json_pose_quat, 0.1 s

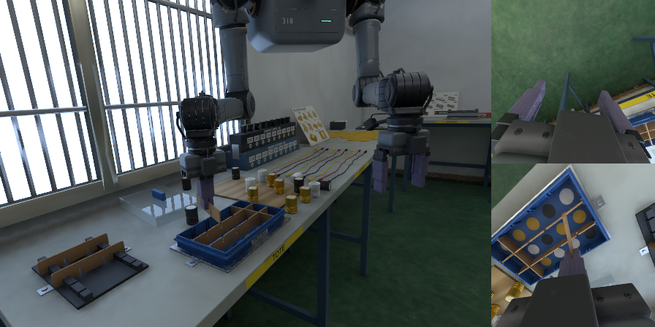R 344 -397 97, 0 0 -100, 27 -96 0, 2. L 463 34 121, 0 0 -100, 0 -100 0, 94. Base. Camera 950 -444 332, -94 23 -24, 25 97 -6
{"right": {"position": [0.344, -0.397, 0.097], "rotation": [0.002, 0.991, 0.136, 0.001], "gripper": 0.002}, "left": {"position": [0.463, 0.034, 0.121], "rotation": [0.000, -1.000, 0.000, 0.000], "gripper": 0.094}, "base": [0.000, 0.000, 0.000]}

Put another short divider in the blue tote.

{"right": {"position": [0.330, -0.352, 0.096], "rotation": [0.002, 0.969, 0.247, 0.002], "gripper": 0.000}, "left": {"position": [0.463, 0.033, 0.121]}}
